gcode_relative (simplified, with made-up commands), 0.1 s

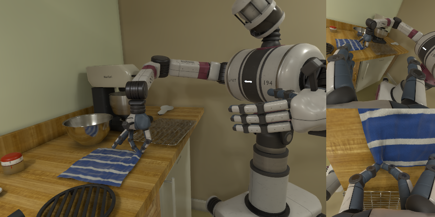R 598 -148 19, 6 6 -100, 71 -71 0, 0, tips 0 -10 145, 23 103 129, 0 8 147, -23 103 129. L 427 241 241, 14 -99 -7, -95 -16 26, 126, tips 0 76 145, 23 -74 147, 0 -74 147, -23 -74 147. Camera 816 556 347, -41 -88 -22, -90 43 -5

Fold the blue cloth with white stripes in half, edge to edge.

T1 G91 G1 X0.3 Y-0.8 Z0.2 A0.0 B0.0 C0.0 S0.5
T1 M100 (thumb) 0.0 1.4 -0.3
T1 M100 (middle) 0.0 -1.3 -0.3
